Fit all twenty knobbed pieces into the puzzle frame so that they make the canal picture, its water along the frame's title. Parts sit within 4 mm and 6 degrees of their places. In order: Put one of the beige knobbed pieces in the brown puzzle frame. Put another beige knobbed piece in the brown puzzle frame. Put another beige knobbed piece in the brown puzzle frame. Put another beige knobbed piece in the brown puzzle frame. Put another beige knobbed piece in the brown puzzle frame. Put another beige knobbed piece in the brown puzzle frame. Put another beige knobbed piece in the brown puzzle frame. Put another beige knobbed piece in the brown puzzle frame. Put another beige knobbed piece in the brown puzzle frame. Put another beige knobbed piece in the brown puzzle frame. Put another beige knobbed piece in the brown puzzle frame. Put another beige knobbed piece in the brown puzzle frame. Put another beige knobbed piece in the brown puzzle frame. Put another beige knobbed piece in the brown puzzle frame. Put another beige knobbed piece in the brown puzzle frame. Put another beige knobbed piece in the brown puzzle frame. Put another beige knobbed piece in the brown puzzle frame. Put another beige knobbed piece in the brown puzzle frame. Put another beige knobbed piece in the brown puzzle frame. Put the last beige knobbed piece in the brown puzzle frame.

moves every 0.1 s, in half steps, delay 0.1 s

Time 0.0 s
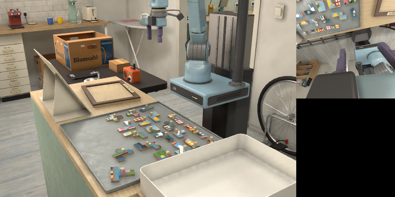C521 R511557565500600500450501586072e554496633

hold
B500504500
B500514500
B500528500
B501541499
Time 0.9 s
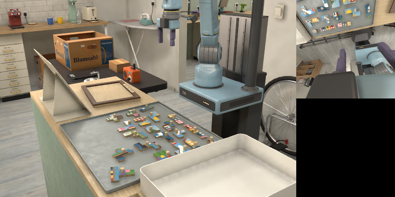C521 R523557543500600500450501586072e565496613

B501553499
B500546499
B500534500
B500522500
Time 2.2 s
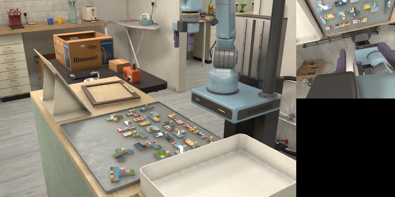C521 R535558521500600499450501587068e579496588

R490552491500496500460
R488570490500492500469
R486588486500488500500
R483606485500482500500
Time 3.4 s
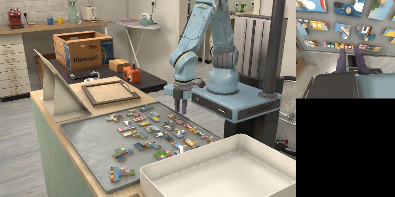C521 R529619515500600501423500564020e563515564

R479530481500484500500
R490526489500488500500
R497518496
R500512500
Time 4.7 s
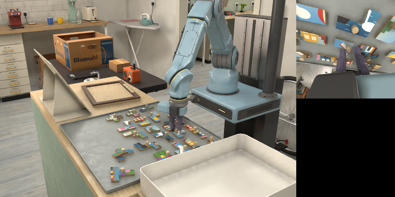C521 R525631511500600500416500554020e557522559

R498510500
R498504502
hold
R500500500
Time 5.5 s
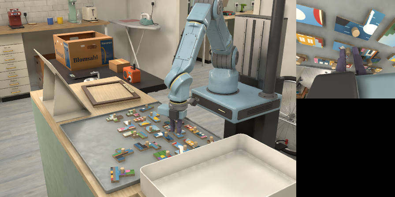C521 R525633512500600500416500554012e556523558

hold
hold
hold
R500484500
R498468502500502500500
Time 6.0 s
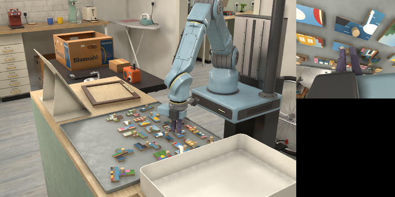C521 R525633512500600500416500554011e556523558

R492450511500506500500
R480444526500512500500
R460452553500518500500e502466536
R444468578502526500500e490472540
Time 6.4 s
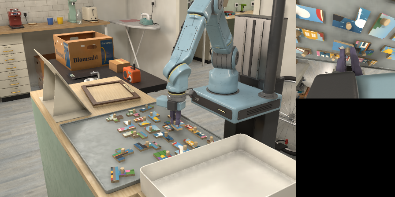C521 R523624514500600500419500558011e558517563

R430484595502530500500
R425494601500532500500
R425500601500530500500
R425500601500532500500
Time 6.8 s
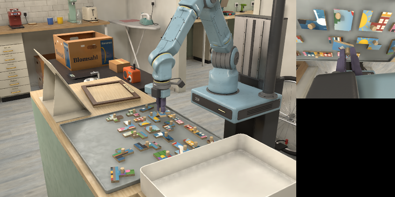C521 R507619536500600500435500576011e551512575

R425500601500532500500
R425500601500532500500
R425500601502532502500
R425500601502530502500
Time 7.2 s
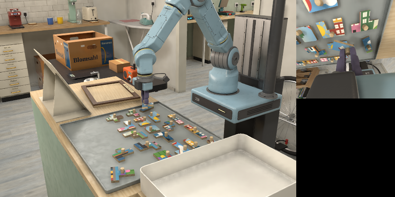C521 R493619556500600500452500588011e545511582

R427500599500530500500
R426500603500532500500
R425498601500532500500
R425498601500532500500
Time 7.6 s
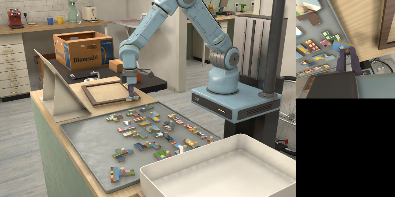C521 R477619578500600500474500597011e536513590

R425500601500532502500
R425500601500532502500
R425500601500532500500
R425500601500532500500e449540537
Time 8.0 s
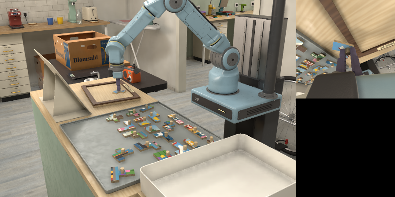C521 R461619600500600500498500600011e525519599

R426500603500532500500
R427500599500530502500
R424500604500532502500
R427502599500532500500
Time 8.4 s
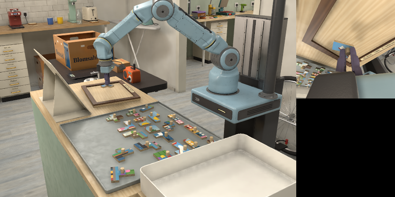C521 R442619625500600500525500597011e511531611

R429502597500532500500
R437504587500530502500
R445506574500530502500
R453512560500530502500
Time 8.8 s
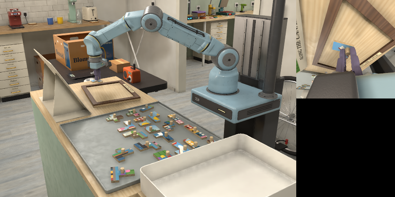C521 R429619643500600500544500590011e503542621

R467520544500524500500
R481526530500518500500
R490526514
R496520503
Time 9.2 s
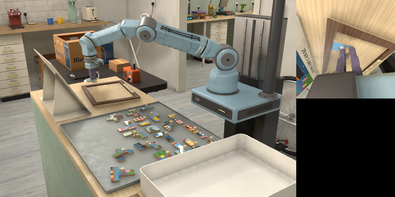C521 R422624654500600500561500579011e497556630

R500514500
R500510500
hold
hold
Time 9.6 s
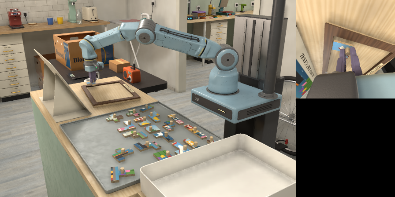C521 R421627654500600500561500579011e497557630

hold
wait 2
R500502500
R498508498
R498512498
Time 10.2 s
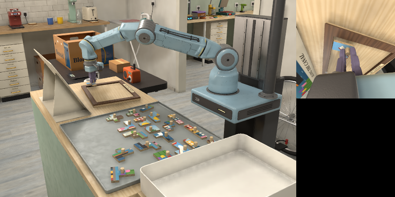C521 R421627654500600500561500579011e497557630

R498512498
R500510500
R500510500
R500510500
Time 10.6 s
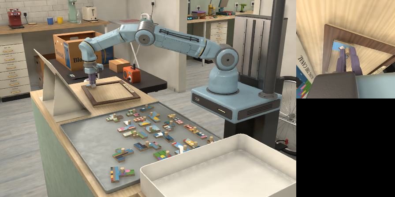C521 R421629654500600500561500580011e496559630

R498510502
R496510503
hold
R500502500
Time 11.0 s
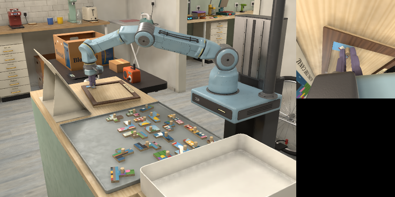C521 R420632654500600500561500580011e496561630

hold
hold
R500500500500500500510
hold
hold
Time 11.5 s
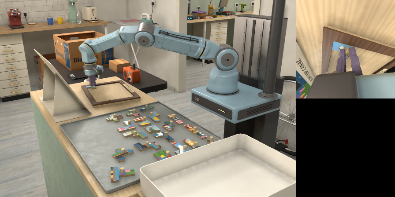C521 R420632654500600500561500579013e496561630

hold
R500494500
R498478498
R503462493500502500500
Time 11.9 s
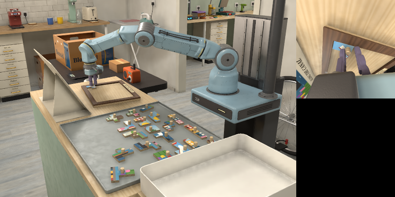C521 R420631654500600500561500579021e496560630

R512448486
R527450469500504500500
R548466448500506500500
R566482430500506500500
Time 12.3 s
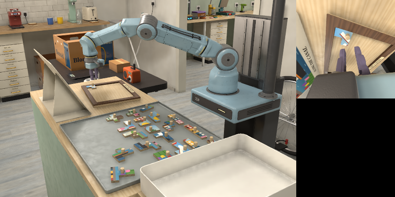C521 R424621649500600500563500578021e499551627

R576490421500506500500e548420423
R577496416500508500500
R579500414500508498500
R581500414500508498500
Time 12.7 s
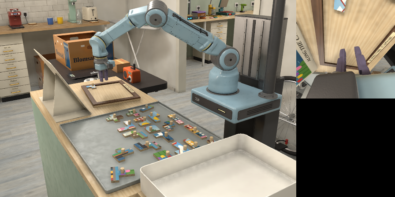C521 R441619632499600500567500574021e509534611

R581500414500508500500
R579500412500508500500
R577500414500508498500
R579500414500508498500
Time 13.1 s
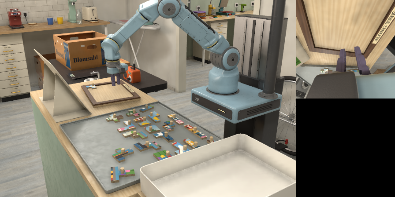C521 R458619613499600500571501570021e522523598

R579498416500508500500
R579498416500508500500
R579500414500508500500
R579502414500506500500
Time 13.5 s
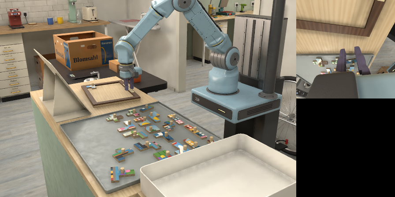C521 R475619594499600500575501566021e535515588

R574506421500506498500
R566510430500508498500
R550520445500508500500
R536526460500508500500
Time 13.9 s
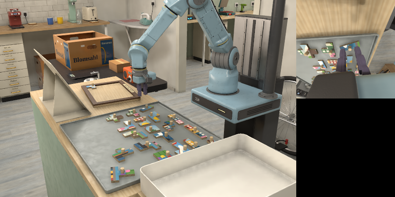C521 R492622577499600500579501561021e548512577

R521528478
R509526490500504500500
R502518498
R500512498
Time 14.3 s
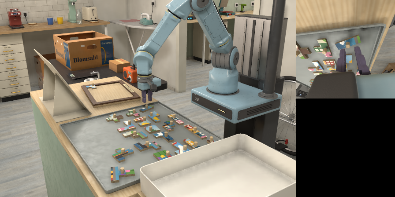C521 R494627574500600500581500558021e548514574

hold
R500502500
hold
hold
R500510500e498508490
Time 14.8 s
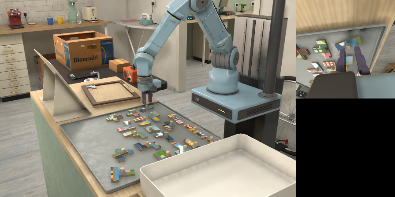C521 R494628574500600500582500558021e547515574

R500518500
R500522498
R500520500
R502516500
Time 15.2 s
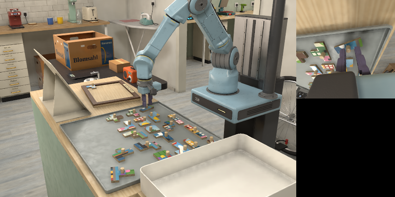C521 R494631573500600500581500558021e546517572

R502510502
hold
hold
hold
R500500500500500500479
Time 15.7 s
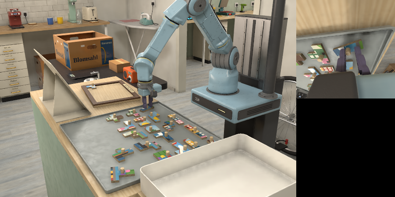C521 R495633574500600500581500558021e545518572

hold
hold
hold
hold
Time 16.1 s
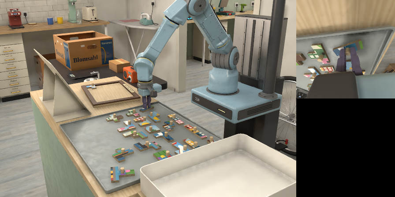C521 R495633574500600500581500558011e545518572

hold
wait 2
R500484500
R498466502500498500500
R494450513500488500500
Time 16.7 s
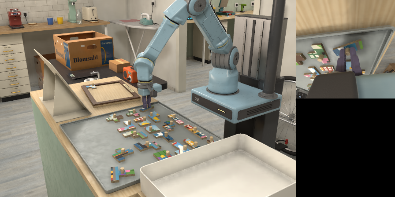C521 R495632574500600500581500558010e546517572

R486446527500476498500
R476452549500460498500
R469470568500446500500
R462484577500436500500
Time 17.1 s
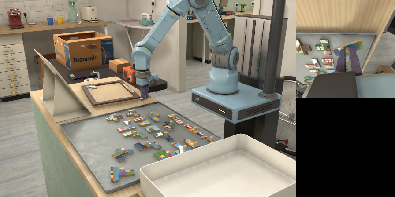C521 R492622579500600500570500571010e547511580

R460494579500434500500
R460498579500434500500
R463500581500434500500
R462500579500434500500
